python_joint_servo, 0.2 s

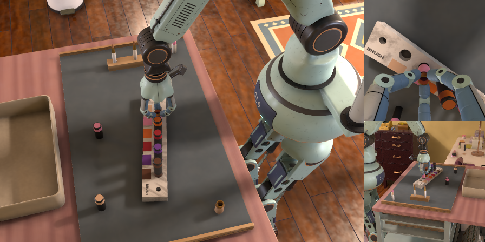R joints 0 27 116 1 33 -84, 434 0 82, -1 1 -100, 12 99 1, 14, tips 0 -15 146, 12 6 146, -14 8 146. Torso joints 317. Base. Camera 596 783 1073, -18 -58 -79, -96 27 2
arm.servo_j([0.004, 0.472, 2.029, 0.016, 0.573, -1.470])
arm.gripper.move(0.014)
arm.move_thumb(0.000, -0.015, 0.146)
arm.move_index(0.012, 0.006, 0.146)
arm.move_middle(-0.014, 0.008, 0.146)
torso.move(0.317)
base.move(0.000, 0.000, 0.000)

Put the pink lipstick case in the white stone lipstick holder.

arm.servo_j([0.004, 0.482, 2.032, 0.017, 0.560, -1.471])
arm.gripper.move(0.000)
arm.move_thumb(0.000, -0.005, 0.141)
arm.move_index(0.000, 0.000, 0.140)
arm.move_middle(-0.002, -0.001, 0.139)
